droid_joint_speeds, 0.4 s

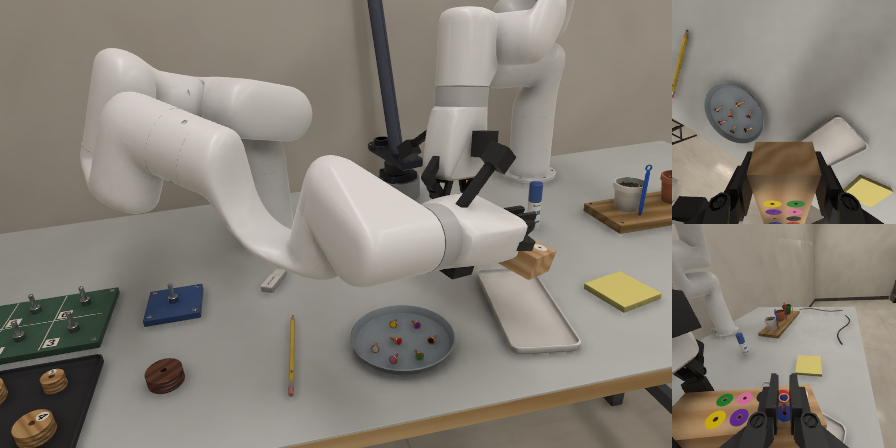R joints -60 72 76 112 10 55 -97, 534 -111 176, -25 94 -22, 96 22 -14, 11. L joints 20 20 35 112 -21 39 -93, 416 -125 153, 17 -16 -97, -34 92 -21, 56. Camera 1022 -535 482, -85 31 -43, 37 92 -8

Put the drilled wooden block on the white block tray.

[0.00, 0.03, -0.04, 0.00, -0.02, 0.00, -0.03, 1.00, 0.00, 0.00, 0.00, 0.00, 0.00, 0.00, 0.00, 0.62]
